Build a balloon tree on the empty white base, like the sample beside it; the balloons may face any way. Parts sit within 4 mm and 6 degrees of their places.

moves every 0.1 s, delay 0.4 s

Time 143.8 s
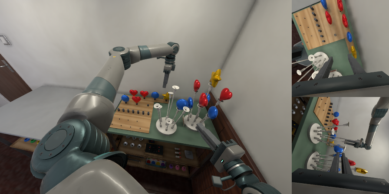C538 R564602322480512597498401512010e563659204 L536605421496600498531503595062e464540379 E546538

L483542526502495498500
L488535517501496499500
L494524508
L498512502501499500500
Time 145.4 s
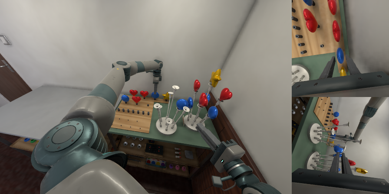C538 R564602322480512597498401512010e563659204 L523639441500600500517500598043e465559380 E546538

hold
L500498498
hold
L500498498500500500492
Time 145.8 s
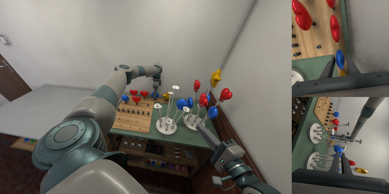C538 R564602322480512597498401512010e563659204 L523648441500600500517500598043e466562380 E546538

hold
hold
hold
L500497498
L499487499
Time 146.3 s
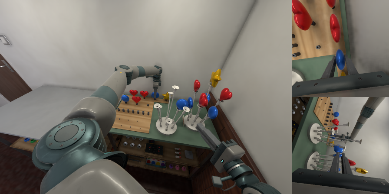C538 R564602322480512597498401512010e563659204 L523648441500600500517500598036e466562380 E546538

L499475497
L499461490500501499500
L499453479499502498500
L498451466498502497500e466474499
L496454455497503497500
L496459447497503496500
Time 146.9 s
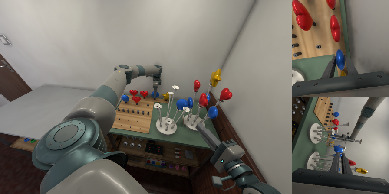C538 R564602322480512597498401512010e563659204 L523643441500600500517500598035e464558380 E546538

L496461443496504496500
L497463441496504495500
L497464440495504495500
L499466438495504495500
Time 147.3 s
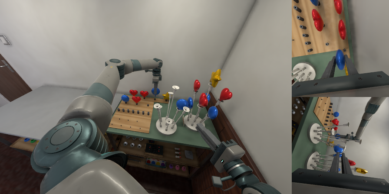C538 R564602322480512597498401512010e563659204 L522628430503600498520501598035e450550380 E546538

L499468437495504495500e474491493
L501471436495503496500
L501475436495503496500
L502481439496503497500
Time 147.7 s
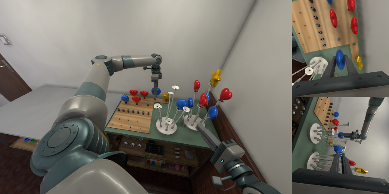C538 R564602322479512597498401512010e563659204 L521616411509599494525503597036e437547377 E546538

L503488445497503497500
L503498459497502498500
L503506473
L502508487
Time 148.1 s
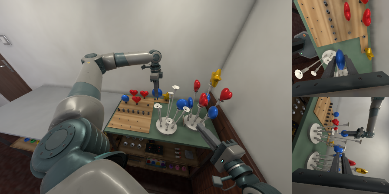C538 R564602322480512597498401512010e563659204 L521606390514599490529506596036e429544375 E546538

hold
hold
hold
hold
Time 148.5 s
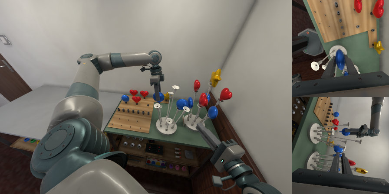C538 R564602322480512597498401512010e563659204 L522606377515598487531508595036e427545375 E546538

L501504497
L502509497
L502511496
L501510497
L502510497
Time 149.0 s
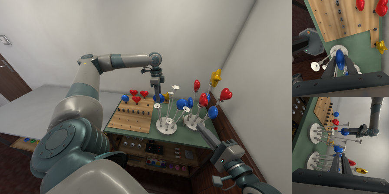C538 R564602322480512597498401512010e563659204 L522607376515598486531508595036e427546375 E546538

L502510496
L502507497
hold
hold
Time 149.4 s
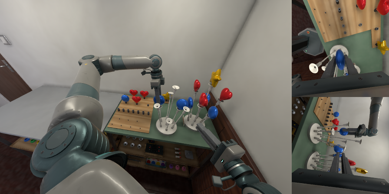C538 R564602322480512597498401512010e563659204 L522610376515598486531508595036e428547375 E546538

hold
hold
hold
hold
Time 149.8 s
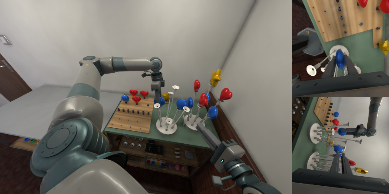C538 R564602322480512597498401512010e563659204 L523613375515598486531508595035e428548375 E546538

L500500499
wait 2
L500499498500500500526
hold
L500499498
hold
L499493499
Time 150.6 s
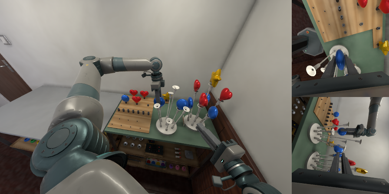C538 R564602322480512597498401512010e563659204 L523613375515598486531508595036e428548375 E546538

L497483501e499492499
L495470503
L494460504
L492461506
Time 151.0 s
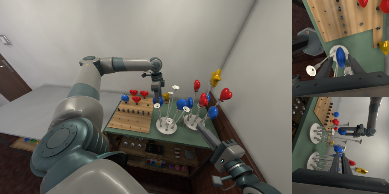C538 R564602322480512597498401512010e563659204 L523613375515598486531509595062e428548375 E546538

L488470508
L480484514500499501500
L469498522501499502500
L460508529502498503500
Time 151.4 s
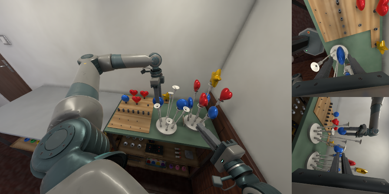C538 R564602322480512597498401512010e563659204 L521604377516598486531508595062e427544374 E546538

L453516533502498503500
L450520534503497503500e472509488
L449522534503497504500
L449521534504497504500
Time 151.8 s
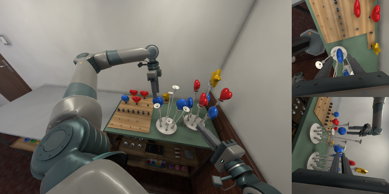C538 R564602322480512597498401512010e563659204 L514599383515598487530508595062e421545372 E546538

L449522534504497505500
L448522534504497505500
L448521534504497504500
L448521534504497504500
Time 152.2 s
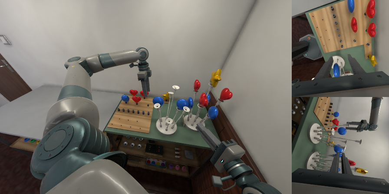C538 R565602322480512597498401512010e564659204 L498606395512599490527507596062e411548368 E546538

L449521535504497504500
L449521535503497504500
L450522535503497504500
L452523534503497504500
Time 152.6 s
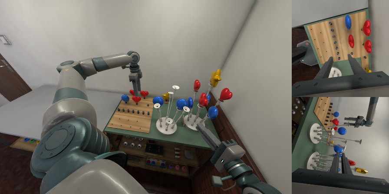C538 R565602322480512597498401512010e564659204 L480614407507600494523504597062e403552364 E546538

L456525532503498504500
L465525526503498503500
L477524517
L488518508
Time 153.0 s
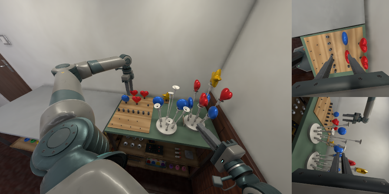C538 R565602322480512597498401512010e564659204 L463622419503600497520502598062e400554361 E546538

hold
hold
hold
hold
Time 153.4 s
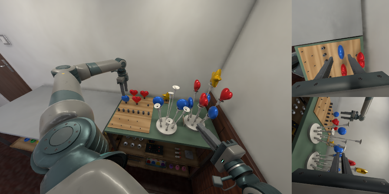C538 R565602322480512597498401512010e564659204 L452631428500600499517501598062e400555361 E546538

hold
L500508499500500500481
L500518499
L500530499
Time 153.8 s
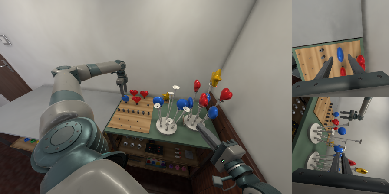C538 R565602322480512597498401512010e564659204 L451632429500600500517500598062e400555361 E546538

L501534499e507502505
Re501499501 L501532498
L501525498
L500515498
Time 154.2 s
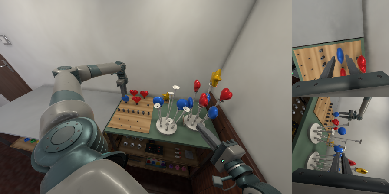C538 R565602322480512597498401512010e564659204 L451638429500600500517500598043e401556362 E546538

hold
hold
hold
hold
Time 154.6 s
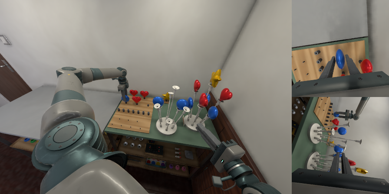C538 R565602322480512597498401512010e564659204 L451648429500600500517500598043e402557363 E546538

hold
L500498499500500500492
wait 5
L500492499
L500481499
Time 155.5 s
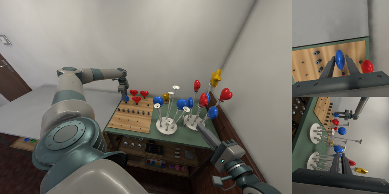C538 R565602322480512597498401512010e564659204 L451648429500600500517500598036e402557363 E546538

L503466497501500500500
L508452495501501500500
L515443492502502500500
L522439489502502500500
